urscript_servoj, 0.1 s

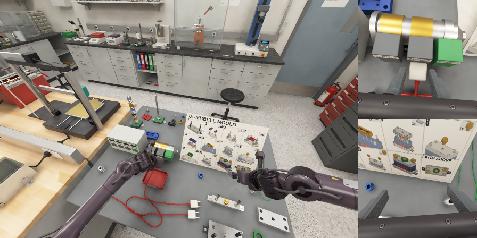R joints 37 93 -79 133 -21 -42 -70, 385 -329 151, 54 -7 -84, -13 -99 0, 110. L joints 14 23 -37 91 -26 -53 -134, 545 72 63, 51 -20 -83, -37 -93 0, 42. Torso joints 881. Base. Camera 137 -10 757, 73 -7 -68, -10 -100 0
servoj([0.6414, 1.6157, -1.3736, 2.3150, -0.3615, -0.7416, -1.2197]) # right
rq_move(0) # right
servoj([0.2518, 0.3994, -0.6465, 1.5961, -0.4501, -0.9221, -2.3316]) # left
rq_move(159) # left
set_torso([0.881])
set_base([0.000, 0.000, 0.0000])

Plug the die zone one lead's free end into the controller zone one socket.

servoj([0.6412, 1.6170, -1.3740, 2.3165, -0.3600, -0.7420, -1.2204]) # right
servoj([0.1895, 0.4121, -0.5743, 1.7264, -0.5015, -1.0282, -2.2675]) # left
